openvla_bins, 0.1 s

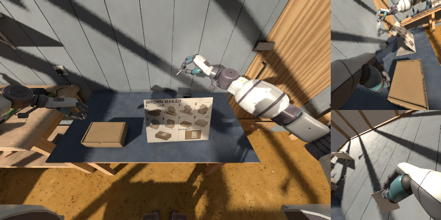R 114 -256 679, -68 -3 74, -36 -85 -37, 0, tips 22 49 153, 30 66 155, 5 65 154. L -498 39 662, 16 64 75, -81 51 -27, 0, tips 21 -52 153, 30 -66 155, 6 -64 154. Base. Head 0 49. Camera 1517, 0 -66 -75

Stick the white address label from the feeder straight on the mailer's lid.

112 134 120 127 127 130 0 128 128 128 128 128 128 128 128 128 128 128 128 128 128 128 0 128 128 128 128 128 128 128 128 128 128 128 128 128 128
